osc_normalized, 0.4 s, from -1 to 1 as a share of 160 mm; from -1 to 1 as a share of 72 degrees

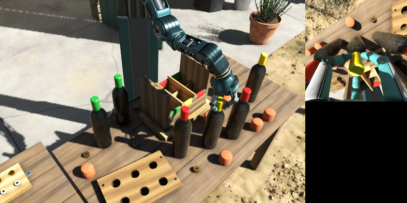R 541 344 268, 0 0 -100, -32 -95 -1, 29, tips 0 -22 153, 20 11 153, -21 12 153. Base. Camera 1264 70 1037, -70 0 -72, 1 100 0

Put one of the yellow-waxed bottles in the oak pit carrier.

[-0.001, -0.002, 0.051, 0.000, 0.000, 0.000, 0.85, 0.000, 0.087, -0.048, -0.105, -0.059, -0.067, 0.103, -0.061, -0.073, 0.000, 0.000, 0.000]
